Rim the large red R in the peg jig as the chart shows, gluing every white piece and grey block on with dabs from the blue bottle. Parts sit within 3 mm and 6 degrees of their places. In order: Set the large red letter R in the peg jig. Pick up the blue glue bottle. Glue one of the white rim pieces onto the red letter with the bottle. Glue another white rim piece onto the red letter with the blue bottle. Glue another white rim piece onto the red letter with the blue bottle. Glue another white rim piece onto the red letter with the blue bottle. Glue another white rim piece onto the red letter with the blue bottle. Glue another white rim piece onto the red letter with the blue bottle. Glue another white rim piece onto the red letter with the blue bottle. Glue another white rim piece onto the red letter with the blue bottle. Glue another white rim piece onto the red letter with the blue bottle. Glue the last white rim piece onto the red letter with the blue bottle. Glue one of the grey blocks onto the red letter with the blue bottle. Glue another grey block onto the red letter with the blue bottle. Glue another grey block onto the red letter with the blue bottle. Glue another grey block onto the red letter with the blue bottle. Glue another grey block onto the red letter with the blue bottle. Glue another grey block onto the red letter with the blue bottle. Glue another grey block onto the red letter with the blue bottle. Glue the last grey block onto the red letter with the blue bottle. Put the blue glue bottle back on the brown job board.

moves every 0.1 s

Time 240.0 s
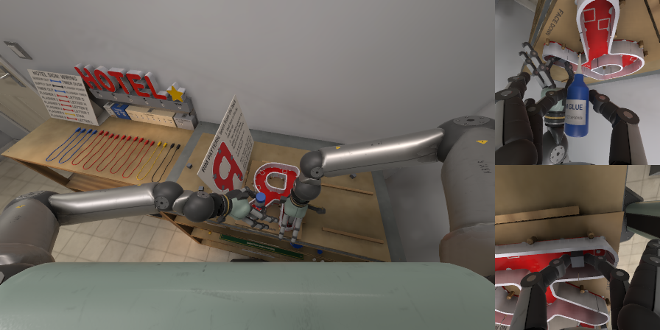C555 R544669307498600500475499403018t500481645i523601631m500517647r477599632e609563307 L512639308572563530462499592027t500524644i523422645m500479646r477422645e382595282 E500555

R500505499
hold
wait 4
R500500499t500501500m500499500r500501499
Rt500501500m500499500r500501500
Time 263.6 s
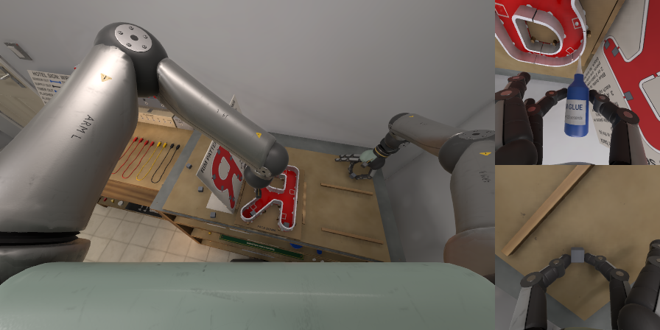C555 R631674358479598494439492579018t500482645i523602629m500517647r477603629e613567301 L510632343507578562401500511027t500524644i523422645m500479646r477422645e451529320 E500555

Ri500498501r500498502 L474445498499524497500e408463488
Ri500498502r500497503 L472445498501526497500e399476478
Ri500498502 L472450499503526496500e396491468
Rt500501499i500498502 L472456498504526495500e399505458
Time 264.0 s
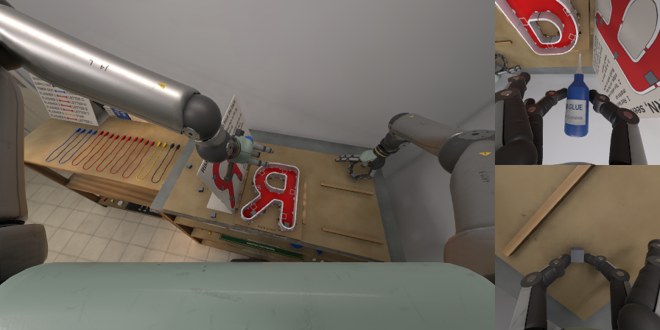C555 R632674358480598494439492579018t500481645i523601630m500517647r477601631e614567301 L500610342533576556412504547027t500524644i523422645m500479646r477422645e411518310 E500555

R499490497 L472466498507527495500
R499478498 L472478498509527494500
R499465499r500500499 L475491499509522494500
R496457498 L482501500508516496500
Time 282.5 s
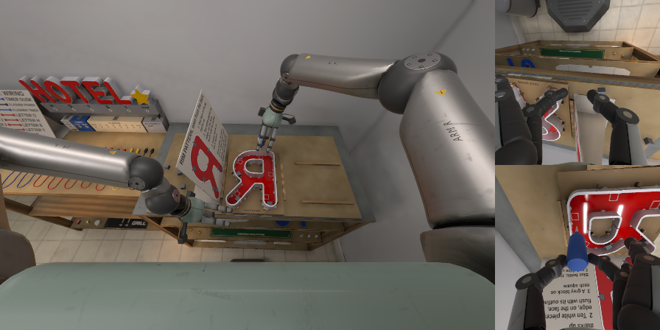C555 R519634385472596500500500400029t500476644i523577645m500522646r477580645e575542321 L459655302518597517402517506029t500524645i523399630m500477647r477398630e380553296 E500555

L474525530518476509500r500499499e507532505
L485518524514486507500e512526507
L493510514508493504500
R500498498 L498503505504498502500
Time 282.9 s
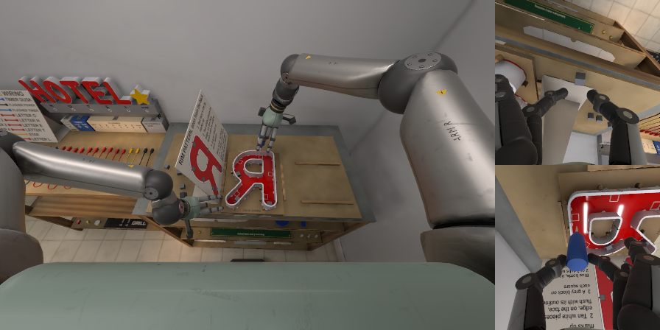C555 R519635385472596501500501400029t500476644i523577645m500522646r477580645e575542321 L450663312501592539402509483029t500524645i523399630m500477647r477397629e381563297 E500555

hold
hold
hold
hold
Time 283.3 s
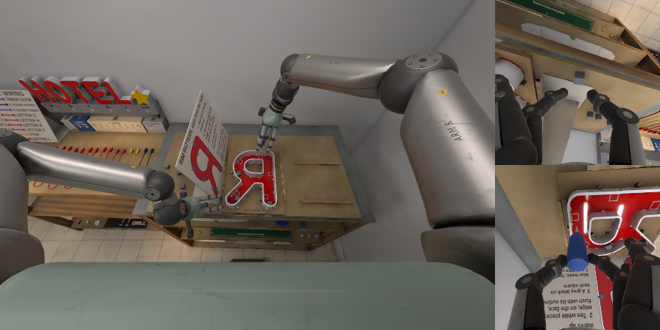C555 R519634385472596501500501400029t500476644i523577645m500522646r477580645e575542321 L450664313501592540402508483029t500524645i523399630m500477647r477397629e382563298 E500555

hold
hold
R501499498 L502499499
R502499498 L503499500
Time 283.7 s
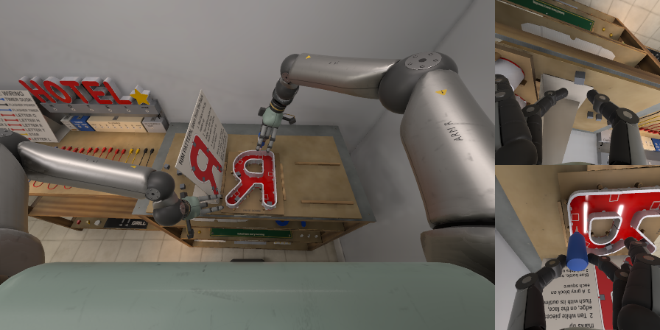C555 R519634385472596501500501400029t500476644i523577645m500522646r477580645e575542321 L450664313501592540402508483029t500524645i523399630m500477647r477397629e382563298 E500555

R503499498
hold
L501500499500499500500
hold
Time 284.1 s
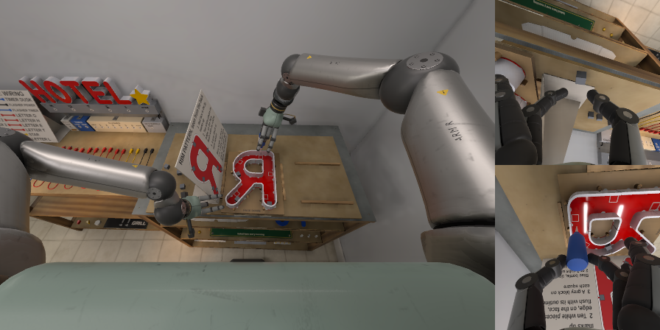C555 R519634384472596501500501400029t500476644i523577645m500522646r477580645e575542321 L450664313501592540402508482029t500524645i523399630m500477647r477397629e383563299 E500555

R501500499
R502509499 L500505499
R503518498 L500512500
R503523499 L500517500500501501500
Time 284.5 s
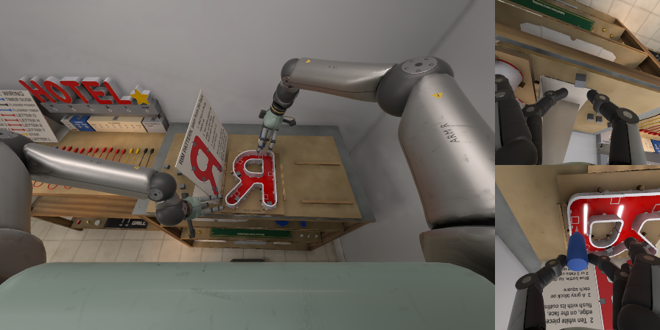C555 R520639385472596501500500400029t500476644i523577645m500522646r477580645e575545321 L450667313500592540402508482029t500524645i523399630m500477647r477397629e383565298 E500555

R503521500 L500518500
R502516498 L500516500
R501507498 L500512499
R500492498
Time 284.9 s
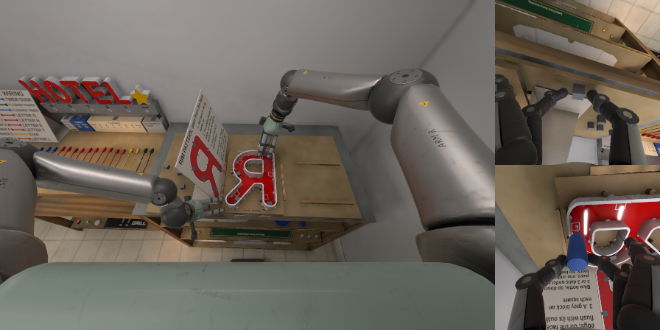C555 R521646385472596501500501400029t500476644i523577645m500522646r477580645e574549321 L450674314500592539402507483029t500524645i523399630m500477647r477397629e382569297 E500555

R501481498
R501484498 L501499499
R501494498
hold
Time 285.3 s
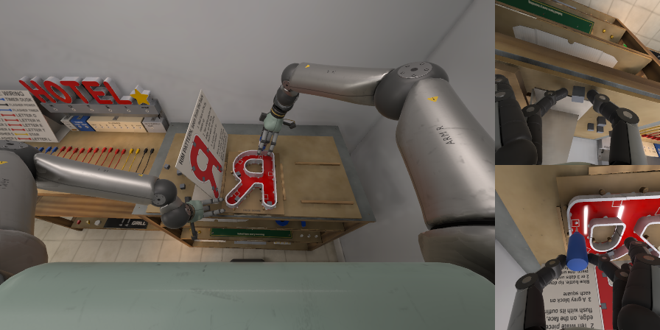C555 R520641385472596501500501400029t500476644i523577645m500522646r477580645e575546322 L450674314500592540402508483029t500524645i523399630m500477647r477397629e382569297 E500555

L500499500
R501497499 Lt500499500i500499499m500502500
R501485498 Lt500495500m500505500
R502471499 L501498499m500505500
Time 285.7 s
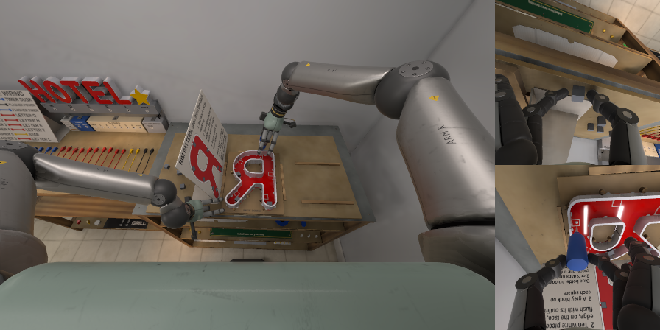C555 R520638385472596501500501400029t500476644i523577645m500522646r477580645e576544321 L450674314500592539402508483026t500523645i523399631m500479647r477397629e382569296 E500555

R510458506 L501498500m500505500
R520452513 Lt500495500m500505500
R529451520 Lm500505500
R534456523 Lt500499500m500501499
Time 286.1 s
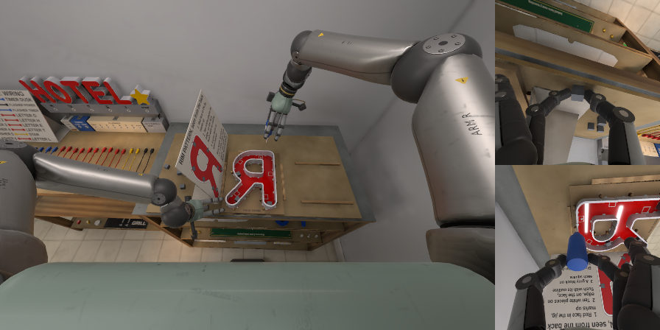C555 R528619391472596501500501400029t500476644i523577645m500522646r477580645e575534320 L450674314500592540402508483017t500519645i523399631m500483647r477397629e382569297 E500555

R529465521 Li500499499m500502499r500502502
R520476515 Lr500503502
R510488506
R504496500 L500497498i500499499r500502502
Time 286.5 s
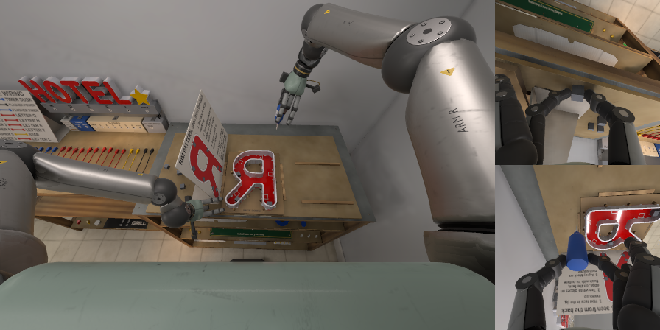C555 R537608398471596501500501400029t500476644i523577645m500522646r477580645e568531320 L450674314500592540402508483018t500519645i523400632m500483647r477400631e382569296 E500555

L501486498i500499499e501491504
L502473499r500501501e502485507
R501500497 L505462498r500501500e507479512
L510458495499500500500r500499499e516475520
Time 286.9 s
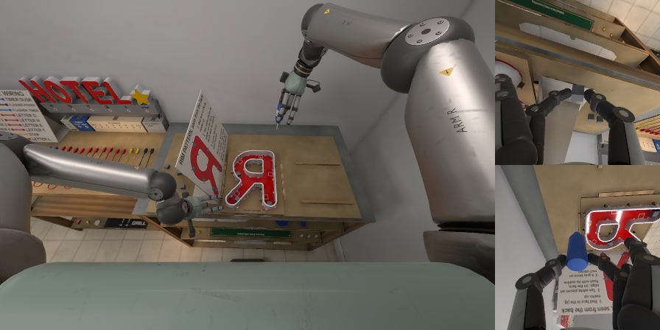C555 R537609398472596501500500400029t500476644i523577645m500522646r477580645e568531320 L450664314501592540402508483018t500519645i523401633m500484647r477401632e383564299 E500555

L528471488498502501500r500500499e545484539
L546490484497504502500r500500501e574495550
L558501498497505502500e582491545
L559506517498505501500e564491528
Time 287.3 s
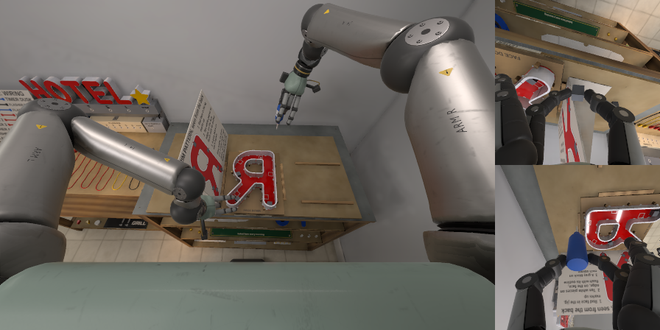C555 R537608398472596501500501400029t500476644i523577645m500522646r477580645e568531320 L467657310501593536401506488018t500519645i523401633m500484647r477400632e409558316 E500555

L551505535499504500500m500501500
L542502547500503500500
L536500554501503499500
L535499556502504498500m500503499
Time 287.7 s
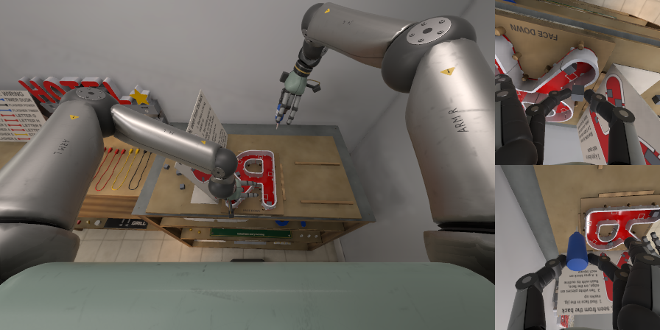C555 R537608398472596501500501400029t500476644i523577645m500522646r477580645e568530320 L487659329503594535400505493018t500519645i523401633m500483647r477401632e422557320 E500555

L535499558502504499500
L535499556502503499500t500498499
L536499557502503499500
L535499556502503499500m500502500
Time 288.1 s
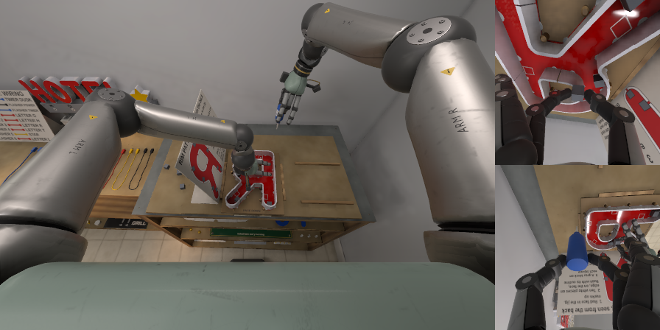C555 R537608398472596501500501400029t500476644i523577645m500522646r477580645e568530320 L503659355506593537400507498017t500519645i523401633m500484647r477401632e433558322 E500555

L533499554502503499500t500499500
L531499552502503499500e541502500
L524498541502503499500e535502498
L517497528
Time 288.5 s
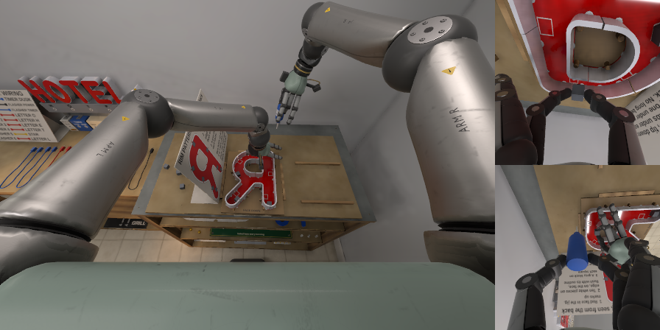C555 R537608397472596501500501400029t500476644i523577645m500522646r477580645e568530320 L517659376508592538400508503018t500519645i523401633m500484647r477401632e448560322 E500555

L507499513m500502499
hold
L498499499
hold
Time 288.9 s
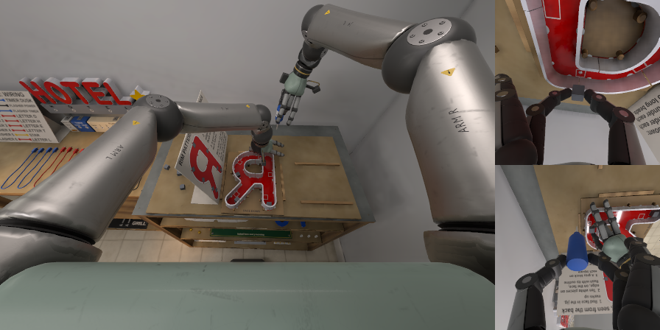C555 R537609397472596501500501400029t500476644i523577645m500522646r477580645e568531320 L519659380509592538400508503018t500519645i523401633m500484647r477401632e452561321 E500555

hold
hold
hold
hold
R499499496 L498499498
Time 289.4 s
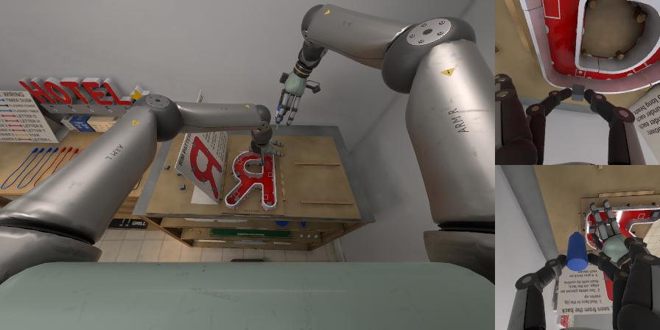C555 R537609397472596501500501400029t500476644i523577645m500522646r477580645e568531320 L519659380509592539400508503018t500519645i523401633m500484647r477401632e451561321 E500555

R498499495
L498499498
hold
hold
hold
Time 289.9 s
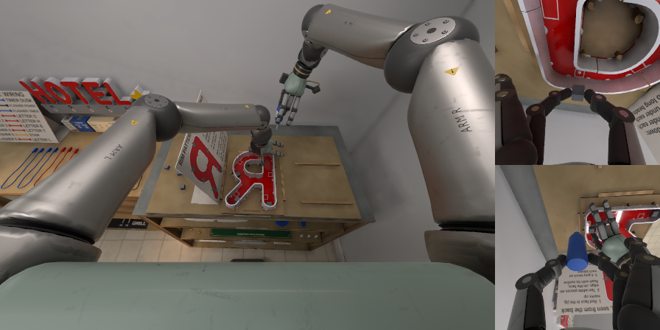C555 R537609397472596501500501400029t500476644i523577645m500522646r477580645e569531320 L518660380509592539400508503018t500519645i523401633m500484647r477401632e451561321 E500555

L500506498501502500500
L500513497501504501500
L499516499501503501500
L500515503
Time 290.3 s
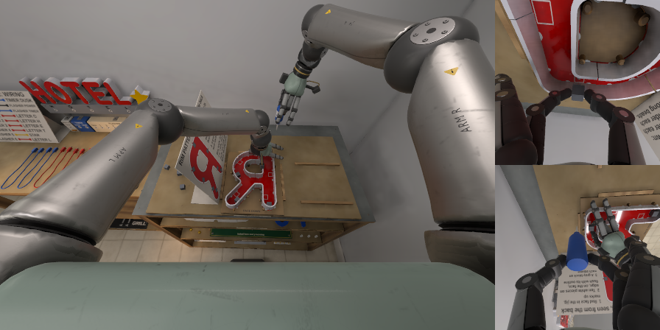C555 R537609397472596501500501400029t500476644i523577645m500522646r477580645e569531320 L519664380509592539401507507018t500519645i523401633m500484647r477401632e452564321 E500555

L499514503
L499512501
L499509499
L499506498
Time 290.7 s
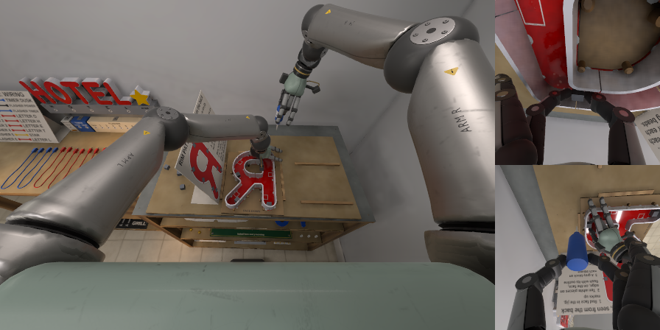C555 R537609397472596501500501400029t500476644i523577645m500522646r477580645e569531320 L519670381509592539400507507018t500519645i523401633m500484647r477401632e454568320 E500555

Rt500509497m500488497r500499500
hold
hold
hold
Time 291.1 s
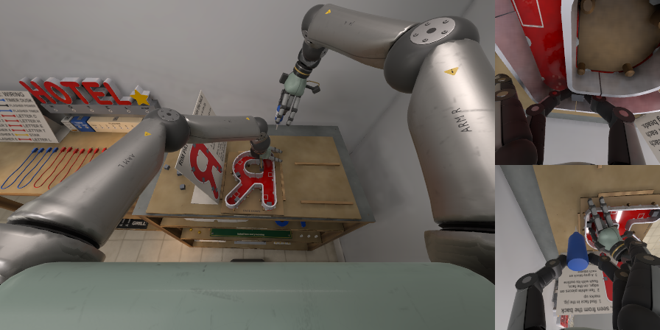C555 R537609397472596501500501400029t500476644i523577645m500522647r477578645e569531320 L519671381509591539401507507018t500519645i523401633m500484647r477401632e454569320 E500555

hold
L499498499
L499497499
L500497499
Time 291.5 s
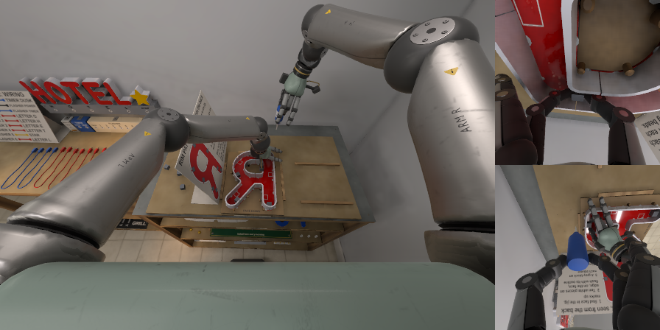C555 R537609397472596501500501400029t500476644i523577645m500522647r477579645e569531320 L519671381509591539401507507018t500519645i523401633m500484647r477401632e454568320 E500555

hold
L500500499
L499501499
hold
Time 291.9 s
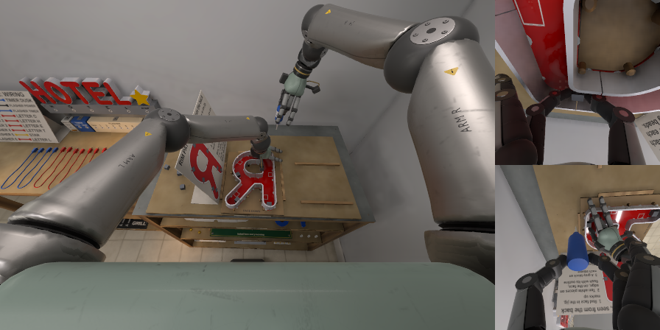C555 R537609397472596501500501400029t500476644i523577645m500522647r477579645e569531320 L519671381509591539401507507018t500519645i523401633m500484647r477401632e454569320 E500555

hold
hold
L499500498t500499500i500499499m500501500
Lt500501500i500499500m500501500
L499500499m500499500
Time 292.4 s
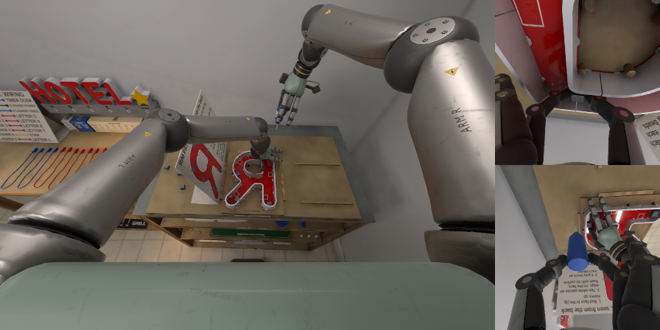C555 R537609397472596501500501400029t500476644i523577645m500522647r477579645e569531320 L519671381509591539401507507018t500520645i523402633m500484647r477401632e454569320 E500555

Li500499500m500499500
Lt500501500i500500501m500498500
Lt500502500i500501501m500498500
L499498498t500503500i500499500m500496500
L499495498t500502500i500497498m500497500r500498498
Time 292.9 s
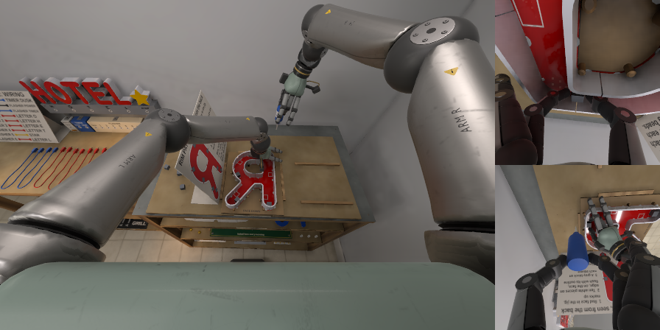C555 R537609397472596501500501400029t500476644i523577645m500522647r477579645e569531320 L519671381509591539401507507024t500522645i523401632m500480647r477401632e454569320 E500555

Rt500508498m500486496r500499500 L499484499i500497497r500497498
L499471499e495482504
L495458498499500500500i500498498r500498498e492473506
L489450497497500501500e486469505
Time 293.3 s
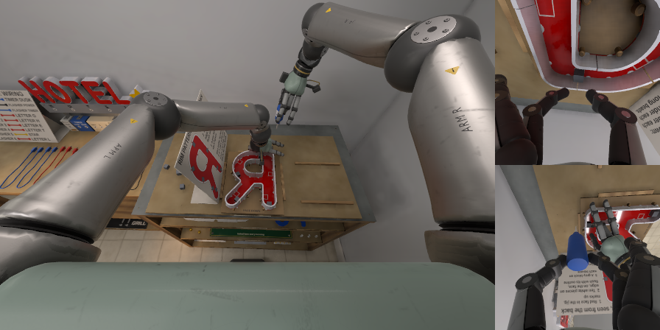C555 R537608397472596501500501400029t500476644i523577645m500522647r477577645e569530319 L517656381509592539401507507026t500523645i523399630m500479647r477400631e451560321 E500555

L477447496495500501500i500499499r500497498e479468504
Re495503502 L464448494492500502500i500499499e471466502
L455448492490500502500r500498498e469466500
L452449491489501503500r500499499
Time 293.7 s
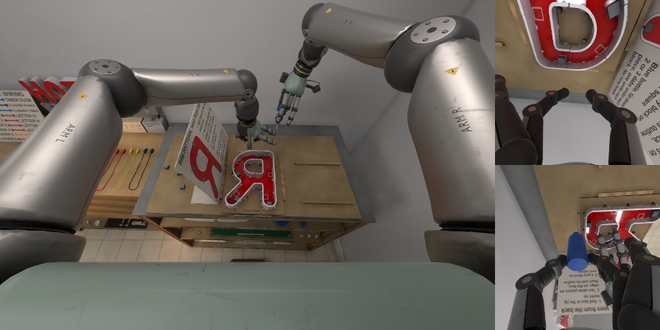C555 R537609397472596501500501400029t500476644i523577645m500522647r477577645e569530320 L502634378507596528400505507026t500523645i523398629m500479647r477398629e438545322 E500555

L451449492489501503500e472467494
R498501496 L452451492489501503500e480456490
R490505492 L451450492488500503500e485450486
R480511487 L450451491489500503500e488454484
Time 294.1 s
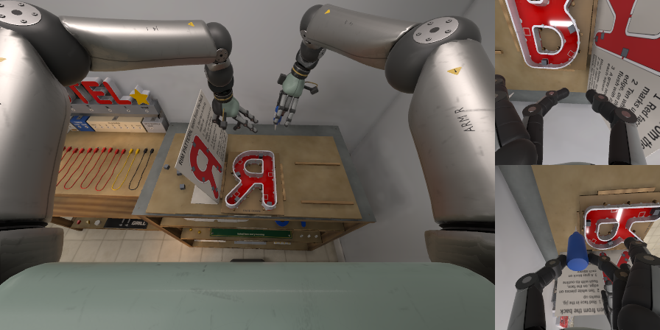C555 R534610396472596501500501400029t500476644i523577645m500522647r477577645e569531319 L481613375503599512400502508026t500523645i523398629m500479647r477397629e426526318 E500555

R465520480 L445455493490501503500e487461483
R454526475 L440462494491501502500e485469483
R447528473500500499500 L435472496493501501500e480480485
R446529473 L432481498495501501500
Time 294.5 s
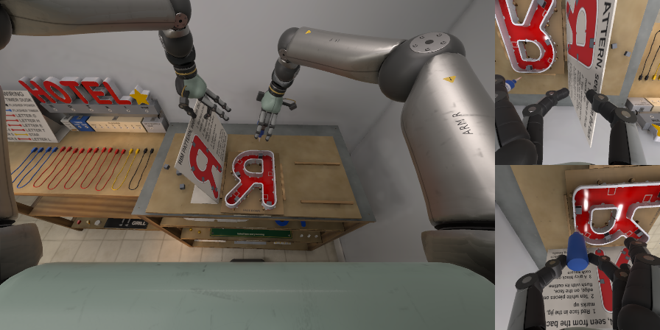C555 R514622386473596501500501400029t500476644i523577645m500522647r477577645e570535321 L455598374501600501400501510026t500523645i523398629m500479647r477397629e416512310 E500555

R447528474 L431490499497502501500
R452527475 L431499499499502501500
R463521480 L434509498501502500500
R475513485 L438520497502502499500
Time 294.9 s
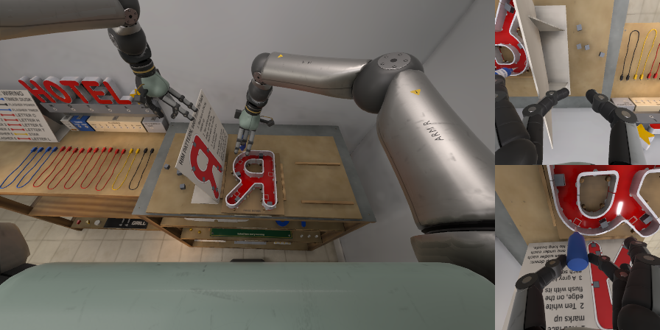C555 R495633377473596501500501400029t500476644i523577645m500522647r477577645e563543322 L426600374502600501401502513026t500523645i523398629m500479647r477397629e403513303 E500555

R488506492 L448536495504501498500
R498501497 L460551492506501496500
L472560491507502495500e458547485
L482563490508501495500e463550484
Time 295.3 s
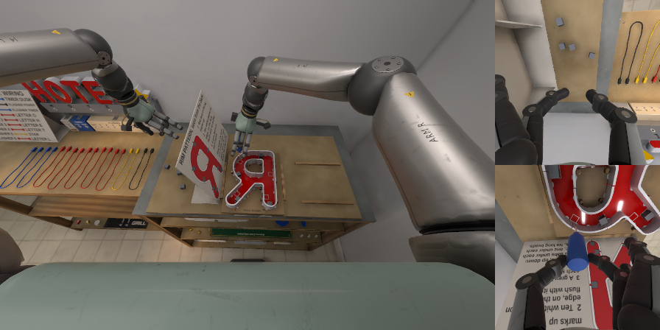C555 R493634377473596501500501400029t500476644i523577645m500522647r477577645e562544323 L409623372508599509401507516026t500523645i523398629m500479647r477397629e385527296 E500555

L484566489508500495500e471545484
L486565490509501495500
L487563490509501495500
L487560490508501495500
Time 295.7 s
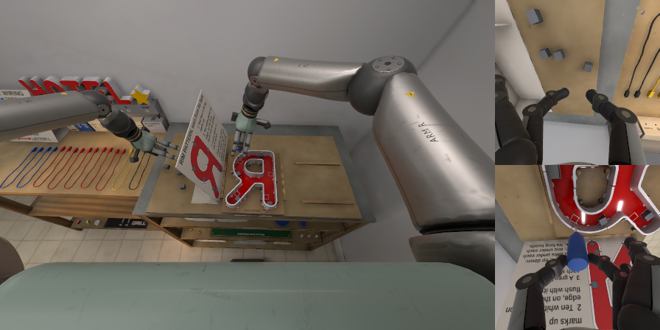C555 R494634377473596501500501400029t500476644i523577645m500522647r477577645e562544323 L403652368516597521402512517026t500523645i523398629m500479647r477397629e373545289 E500555

Re495500500 L490549492506501495500e492533491
L493533495505501497500
L497515497
hold
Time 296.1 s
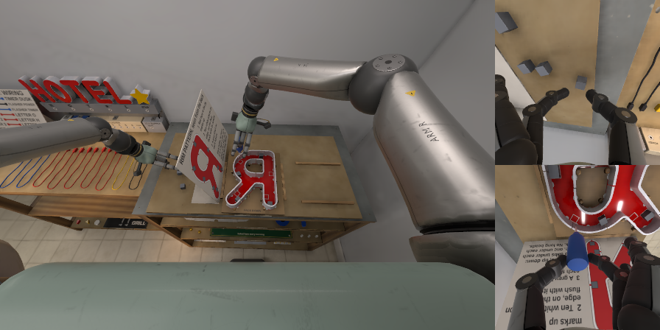C555 R494633377473596501500501400029t500476644i523577645m500522647r477577645e562543322 L400664367520595526403515519026t500523645i523398629m500479647r477397629e371554285 E500555

hold
L502498499
hold
hold
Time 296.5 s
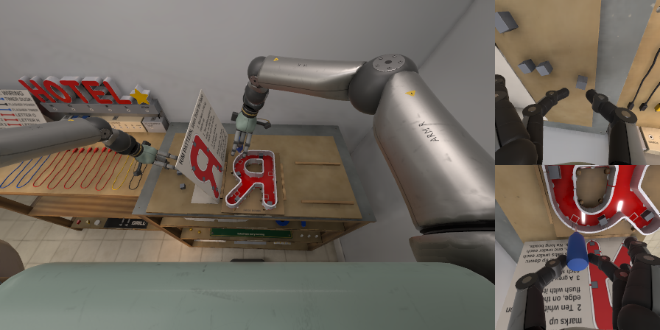C555 R494633377473596501500501400029t500476644i523577645m500522647r477577645e562543323 L400664367520595526403515519026t500523645i523398629m500479647r477397629e370554285 E500555

L501499499
hold
R503499499 L503498499
R503499500 L504498500
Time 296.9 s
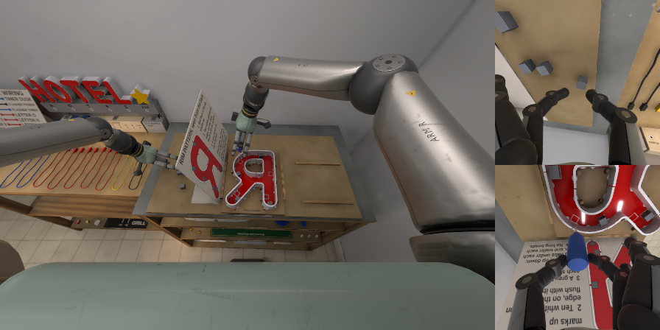C555 R494633377473596501500501400029t500476644i523577645m500522647r477577645e562543323 L400664367520595526403515519026t500523645i523398629m500479647r477397629e371554285 E500555

hold
L501499499
hold
hold
R502506498 L500501500t500502500m500498500
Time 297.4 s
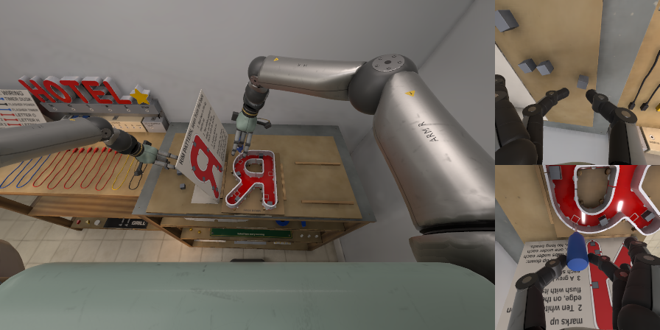C555 R494634377473596501500501400029t500476644i523577645m500522647r477577645e562543323 L400664367520595526403515519026t500523645i523398629m500479647r477397629e371554286 E500555

R502517498 L500504502
R502523499 L501508503501500499500
R502523499 L501512502
R502518498 L500513501
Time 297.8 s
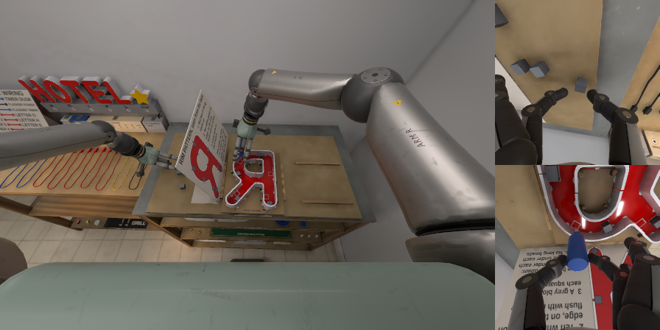C555 R494644377473596500500500400029t500476644i523577645m500522647r477577645e561549323 L400669368521594526403516519029t500524645i523398629m500477647r477397629e372556287 E500555

R501511498 L500512499
R501497498501501500500 L501510499
R501483498 L501507498
R502483498 L501503499
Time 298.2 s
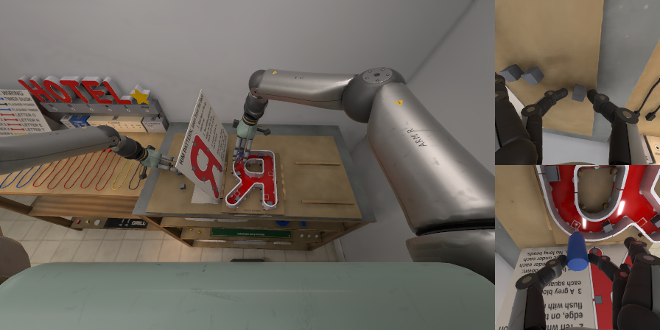C555 R494641377473596502499501400029t500476644i523577645m500522647r477577645e561549323 L400673369521594526403516519029t500524645i523398629m500477647r477397629e373559288 E500555

R502491498
hold
R501499499
R501499499 Lt500498500m500502500
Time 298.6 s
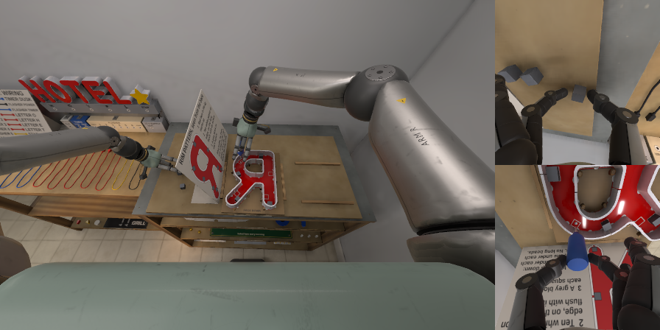C555 R494640377473596501499501400029t500476644i523577645m500522647r477577645e562548323 L400673369521594527403516519029t500524645i523398629m500477647r477397629e373559289 E500555

R501490499 Lt500495500m500506500
R502478499 Lt500494500
R512470506 Lt500494500m500506500
R525470516 Lt500494500m500506500
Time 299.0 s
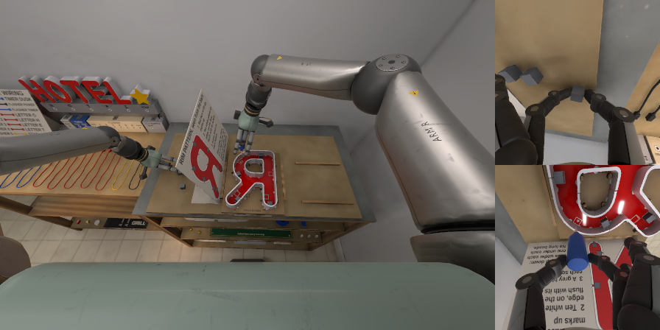C555 R498631380473596502499501400029t500476644i523577645m500522647r477578645e563543323 L400673369521594527403516519018t500519645i523398629m500483647r477397629e374559289 E500555

R539479527 Lt500497500m500503500
R548492534 Lt500499499i500501501m500503498r500501501
R552499537 Li500502502m500503498r500502502
R550502535e475512501 Li500503502r500503502
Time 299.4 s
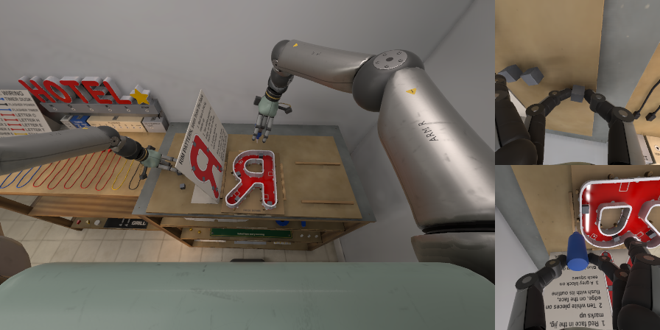C555 R517628394472596501499501400029t500476644i523577645m500522647r477578645e562542322 L400673369520594527403516519018t500519645i523399630m500484647r477398630e373559288 E500555

R540501528e471516501 Li500502502r500503502
R529499520e473518500
R516499509e482515500 L500490498
Re492507500 L501477498
